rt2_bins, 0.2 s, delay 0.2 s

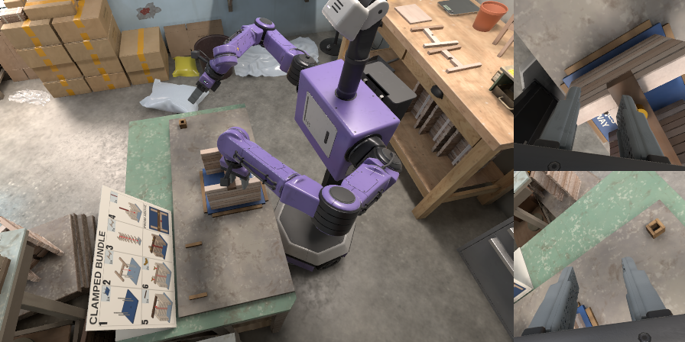R 482 -339 285, 65 -14 -75, -50 -82 -27, 48. L 446 52 214, 0 0 -100, 62 -78 0, 40. Base. Camera 567 557 1042, -19 -52 -83, -93 38 -2

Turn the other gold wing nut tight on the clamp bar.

0 128 128 128 128 128 128 126 129 111 128 127 129 157 146 128 128 128
